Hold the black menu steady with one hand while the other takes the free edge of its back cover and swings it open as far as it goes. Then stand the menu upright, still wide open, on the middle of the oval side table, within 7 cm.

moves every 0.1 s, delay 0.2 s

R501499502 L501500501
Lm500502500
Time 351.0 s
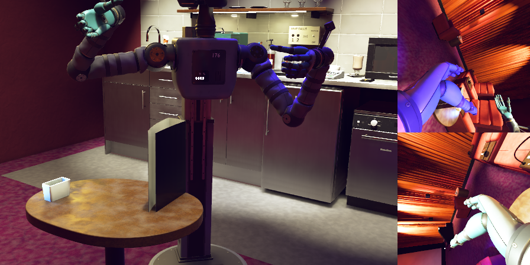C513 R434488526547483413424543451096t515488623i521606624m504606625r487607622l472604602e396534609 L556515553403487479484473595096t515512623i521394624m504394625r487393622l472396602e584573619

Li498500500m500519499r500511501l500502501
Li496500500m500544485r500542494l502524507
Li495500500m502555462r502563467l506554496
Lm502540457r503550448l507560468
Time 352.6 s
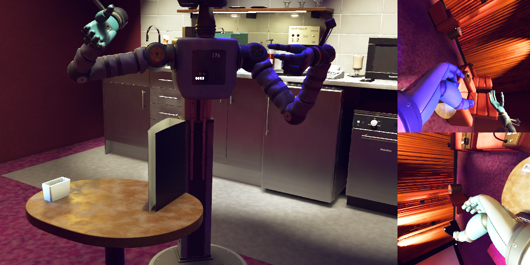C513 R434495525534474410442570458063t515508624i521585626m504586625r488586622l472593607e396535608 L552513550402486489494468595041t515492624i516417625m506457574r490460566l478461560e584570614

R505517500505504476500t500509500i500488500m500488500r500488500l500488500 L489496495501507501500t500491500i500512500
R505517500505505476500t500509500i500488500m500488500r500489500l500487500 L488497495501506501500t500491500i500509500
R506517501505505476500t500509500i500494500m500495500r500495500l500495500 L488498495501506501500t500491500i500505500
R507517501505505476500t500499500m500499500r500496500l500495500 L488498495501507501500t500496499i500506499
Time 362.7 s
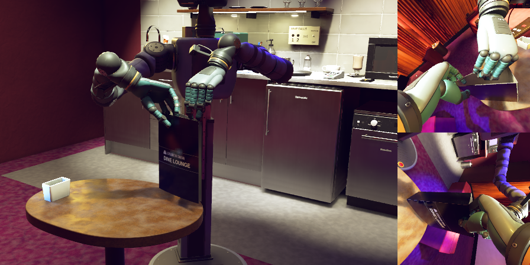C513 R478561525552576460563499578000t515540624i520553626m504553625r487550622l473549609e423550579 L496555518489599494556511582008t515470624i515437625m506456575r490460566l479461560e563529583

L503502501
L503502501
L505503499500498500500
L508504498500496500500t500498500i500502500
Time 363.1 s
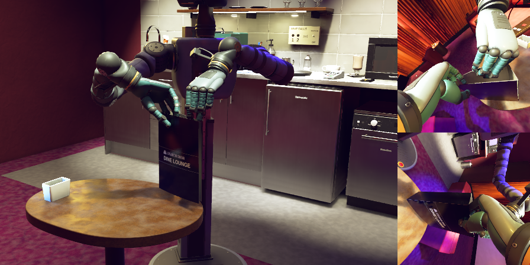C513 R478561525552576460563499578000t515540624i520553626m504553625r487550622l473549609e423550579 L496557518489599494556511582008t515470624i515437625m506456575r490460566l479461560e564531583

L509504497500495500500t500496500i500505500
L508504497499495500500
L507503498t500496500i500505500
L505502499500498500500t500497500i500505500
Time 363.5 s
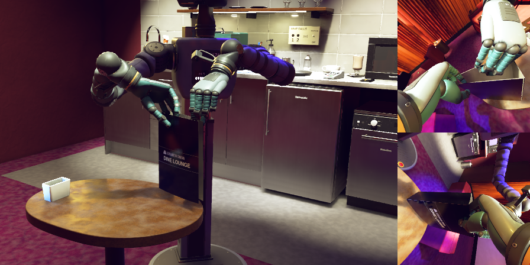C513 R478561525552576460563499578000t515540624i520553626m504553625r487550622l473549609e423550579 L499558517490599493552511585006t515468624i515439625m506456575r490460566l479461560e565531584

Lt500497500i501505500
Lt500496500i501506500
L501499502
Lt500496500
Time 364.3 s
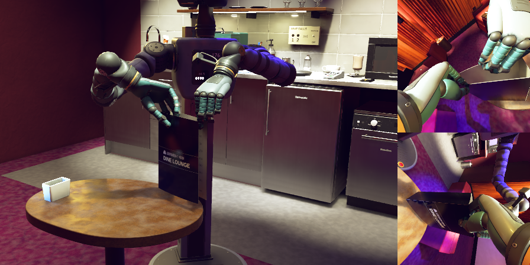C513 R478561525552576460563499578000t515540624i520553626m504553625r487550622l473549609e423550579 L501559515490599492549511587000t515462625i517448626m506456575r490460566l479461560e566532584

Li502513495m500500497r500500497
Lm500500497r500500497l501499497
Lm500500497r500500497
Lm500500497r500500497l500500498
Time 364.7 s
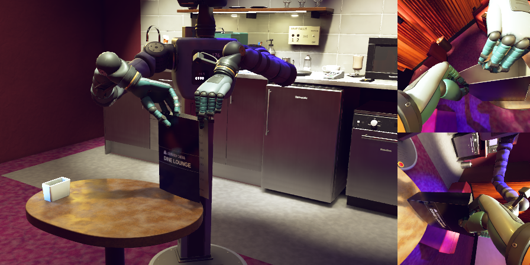C513 R478561525552576460563499578000t515539624i520553626m504553625r487550622l473549609e423550579 L501559516490599492549511587000t514461624i517449625m506456571r490460563l479461557e566532584

L504499505500498500500m500500497r500500497l500500498
L510499510501494501500
L517499517503490502500m500500497r500499498l500499498
L522499524504487504500
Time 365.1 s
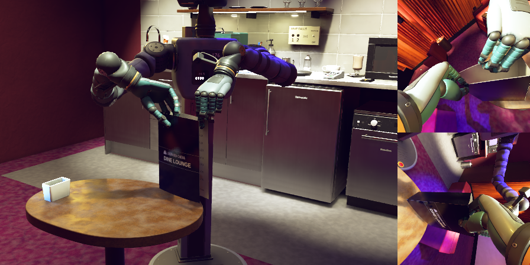C513 R478561525552576460563499578000t515539624i520553626m504553625r487550622l473549609e423550579 L502559516490599492548511587000t515461624i517449625m506456567r491460559l479460554e567532584

L523499530503484504500
L520500534503483504500m500499498r499499499l500499499
L516501536503483505500e518510511
L512501537503483506500e514511510
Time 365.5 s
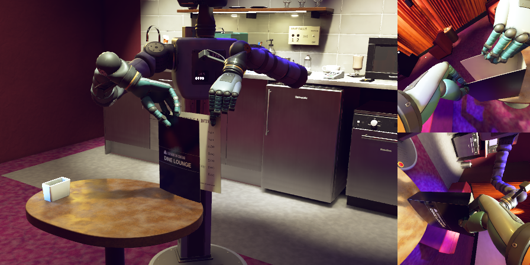C513 R478561525552576460563499578000t515539624i520553626m504553625r487550622l473549609e423550579 L510559526487599494529509595000t515461624i517449625m506456564r491459557l479459552e577534588

L508501539504484506500r500498499e510508508
L504500540504484506500e506507505
L500501540503483506500
L495502539503483506500
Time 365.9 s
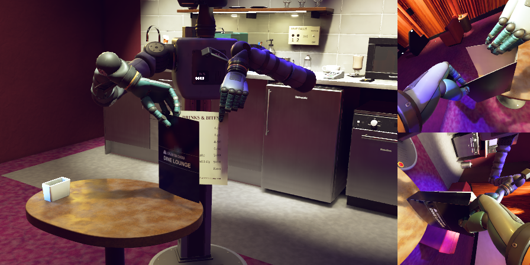C513 R478561525552576460563499578000t515539624i520553626m504553625r487550622l473549609e423550579 L515559542479598494503507600000t516461624i517449625m506455562r490458556l478458551e585538593

L490501538503484507500e489495493
L486501537502484507500e486488489
L484501533501485506500e480486486
Rt499514495i500488495 L484501528501487506500e476488487
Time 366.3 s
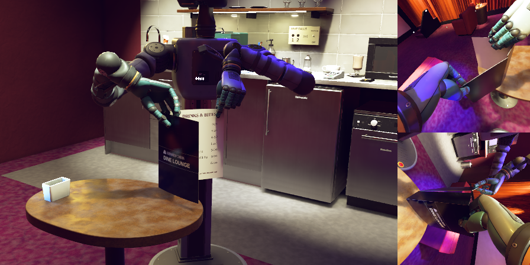C513 R478561525552576460563499578000t515540624i520553626m504553625r487550622l473549609e424550579 L513560558471595491477502597000t517461624i517449625m506455562r490457556l478458551e583539592

L484501523501488505500e476489487
L484501519501489505500t498486495e477484488
L486501516501491504500e478480491
L489500513500493503500e484480493
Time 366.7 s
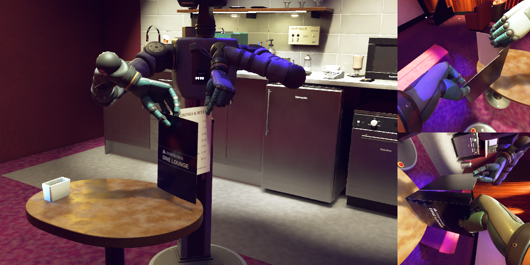C513 R478561525552576460563499578000t515539624i522553626m504553625r487550622l473549609e424550579 L505560570466593485457499590000t517461624i517449625m506455562r490457556l478458551e573533586

L493500509500496503500e490487497
L497500505e496494500
L500500503501500500500t497488495i503515494
hold
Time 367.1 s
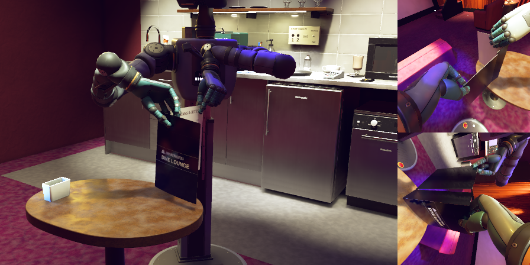C513 R478561525552576460562499578000t515540624i522553626m504553625r487551622l473549609e424550579 L500561575463591480447497585000t518460624i516448626m506455562r490457556l478458551e565526583

hold
R492499499499503500500 L498500499499503501500
R483499499499507499500 L494500495499505501500e504493501
R473500499500511499500 L490499491498506500500t494488495e503484501
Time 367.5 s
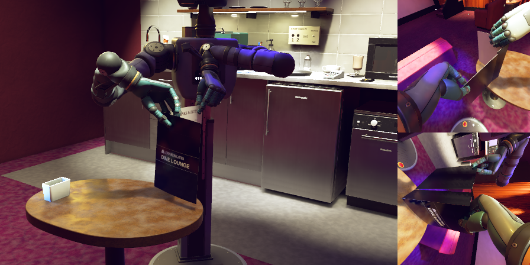C513 R478561525552576460562499578000t515540624i522553626m504553625r487551622l473549609e424550579 L500561575463591481446496584000t519461624i519448626m506455562r490457556l478458551e564525583

R466500498500513499500 L487499488497508500500e505482501
R462500497499515498500 L486500485497510501500e507486502
R462500497499516499500 L486500482497510501500e505492502
R462500497499516499500t499513496r502495498 L485500480497511502500
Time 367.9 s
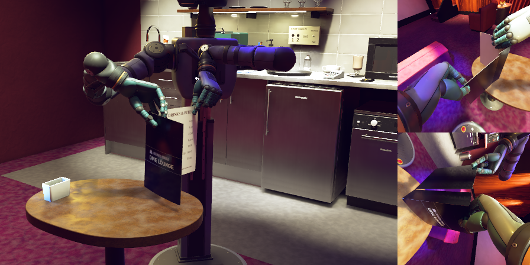C513 R467561524547575453572498569000t515540624i522553626m504553625r487551622l473549609e416550584 L495561571461590481454499589000t518461624i519448626m506455562r490457556l478458551e565519583

R462500497499516499500 L484499479496511502500
R462499497499516500500 L484499477496510503500
R463500497499516500500 L484500476497511503500
R466504497500515500500 L486504475497510503500
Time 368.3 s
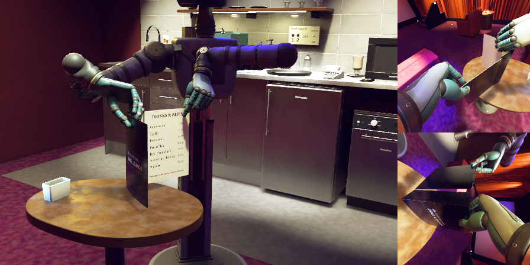C513 R450561522536573442586497550000t515540625i522553626m504553625r488551622l473549609e407548594 L488561561457589483467502595000t517461624i519448626m506455562r490457556l478458551e566517584

R471508497500514500500 L487508477497509503500
R479511498499510500500 L491511483498507502500
R487511500499506501500 L495512490499504501500
R494509500500504501500 L499510496499502501500
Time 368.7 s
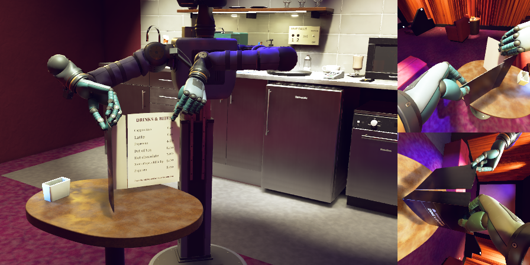C513 R435563520523573436595497530000t515540625i522553626m504553625r488551622l473549609e402546602 L480563551452586486481505598000t517461624i519448626m506455562r490457556l478458551e566521583

R498506501 L501506500
hold
Rt500513495i498488495
L502502501
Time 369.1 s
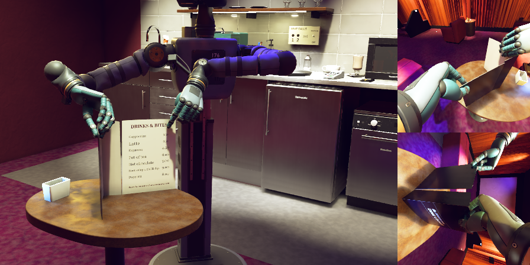C513 R432567519519573434597497525000t515540625i522553626m504553625r488552623l473549609e401547605 L478567548450586487484506599000t517460624i519448626m506455562r490457556l478458551e566523583

Lt497488496
Rt501510497i499491497m500499500r500496498 Lt498491497i500512495
Rt500503499i500497499r500499499 L502501501t499497499i499504499
R500501501t500499500i500501500m500501500r500501500 L502500501t500501500i500499500
Rt500499500l500502500 Lt500502500i501499500
R500500501t500498500i500501500m500502500r500502500l500503500 Lt500502500i501499500
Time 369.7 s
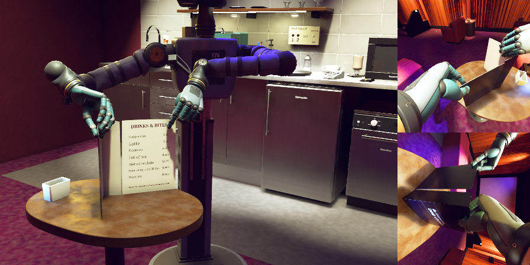C513 R431567519518573434597498524000t515539625i522554626m504554625r487552622l473549609e401547605 L478567548450586487484506599000t517460624i518446626m506455562r490457556l478458551e566524583

R501498501t500497500i500502500m500503500r500502500l500504500 L501498501t499502500i500497500
R501496502t500495500i500507500m500506500r500507499l500507500 L501496501t499505500i500490500m500500502r500501501l500501501
R501491502t500490500i500512498m500511500r501509499l500512500 L501491501t498512500i499480499m500501506r500501502l501502503
R501486502i499509499m500508500r500509499l500511500 L501486502i497484498m500502507r500502506l501502505
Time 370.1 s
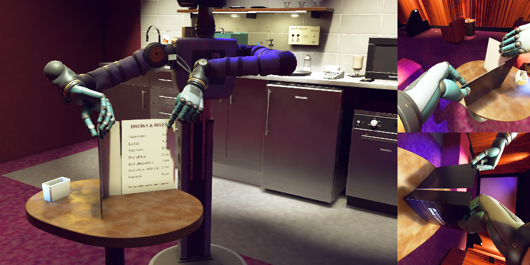C513 R431567519518573434597498524005t514537625i522557626m504557625r488555623l473553609e401547604 L478567548450586487485506599000t517464624i519448626m506455562r490457556l478458551e566524583

R501479503r500507500 L502479502t499506500i497492499m500501507r500501504
R499473504t501499500i499500500r500503500l500505500 L503473503m500500506r500501507
R494470507t501495500i500504500m500505500r500507500l500509500 L507470508t500506500i499495500l500500502
R487469511t500489500i500510500m500511500r500511500l500512500 L513470513t499511500i499489500r500501503
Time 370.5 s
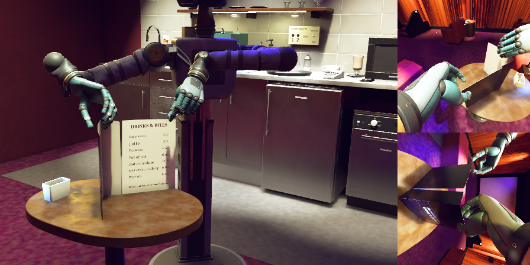C513 R431560519518573434597498524023t514528625i521567625m504566625r488566622l473565609e400544604 L479560548450586487485506599016t515475624i516431625m506457571r490459561l479461556e566520583

R480471516t500484500i500515500m500515500r500512500l500515500e495487503 L519471519t499516500i499485500m500500501r500500502l500500502
R474474520t500483500i500517500m500517500r500514500l500517499e495490507 L524474524t500517500i500483500l500500502
R470480523t500482500i500517500m500517500r500517500l500514499 L527479527t500518500i500483500
R470484523t500482500i500517500m500517500r500520500l500513497 L527485527t500518500i500485500
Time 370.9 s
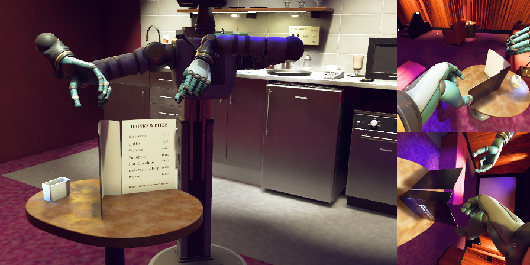C513 R424547524518573434597498524048t515515625i521579625m504579625r488578622l473581610e398538604 L485547554450586487485506599035t515488624i515418625m506457574r490460566l479461558e571512586

R475489520t500482499i500517499m500517500r500519500l500512495 L524490523t500516498i500485498
R482494515t500487498i500512499m500514500r500511500l500512494 L518493517
R491498509i500506499r500508499l500508496 L510497510
Rl499505497 Lt500502500
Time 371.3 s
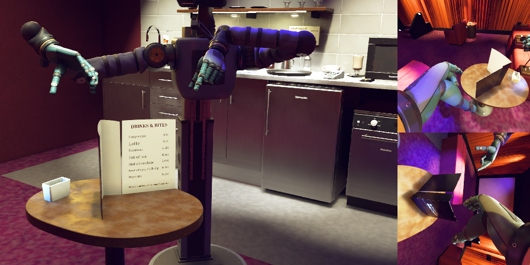C513 R411540532519573434597497525094t515492624i521602625m504601626r488602622l473598606e396535608 L496540565450586487485506599068t515510624i515397624m506457574r490460566l478461559e582508592

Ri500501500
hold
R501499502
hold
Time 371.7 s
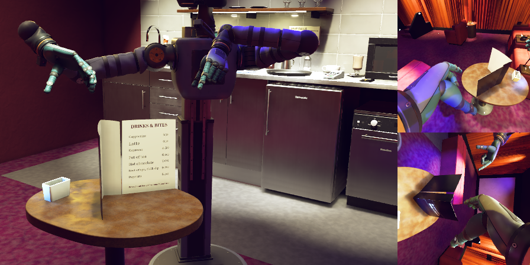C513 R409540533518573434597497524096t515488623i521605624m503607626r488607621l473601604e396535609 L497540566450586487485506599072t515513623i515394623m506457574r490460566l478461559e584508593

hold
hold
hold
hold
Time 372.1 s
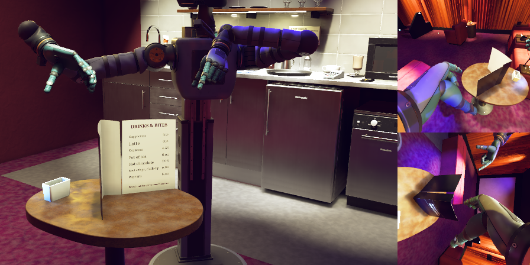C513 R409540533518573434597498524096t515488623i521604625m503607626r488607621l473601604e396535609 L497540566450586487485506599072t515512623i515394623m506457574r490460566l478461559e584508593

hold
hold
hold
hold
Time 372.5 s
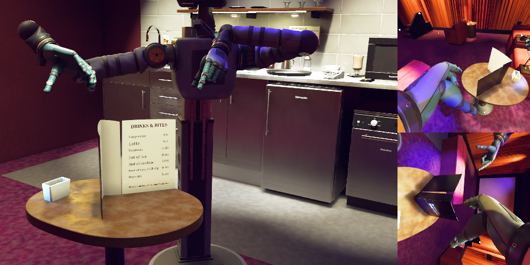C513 R409540533518573434597498524096t515488623i521604625m503607626r488607621l473601604e396535609 L497540566450586487485506599072t515512623i515394623m506457574r490460566l478461559e584508593

hold
hold
hold
hold
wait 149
done
